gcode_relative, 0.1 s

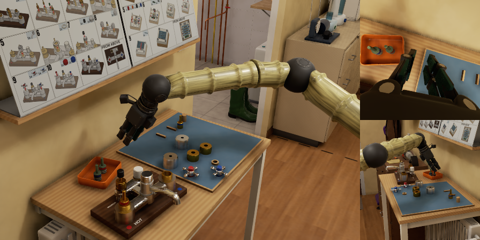R 998 -308 109, 48 -18 -86, -35 -94 0, 30. Base. Camera 577 797 781, 19 -87 -46, -97 -23 3

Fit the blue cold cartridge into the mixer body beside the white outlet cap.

G91 G1 X-11.2 Y-20.2 Z-0.9
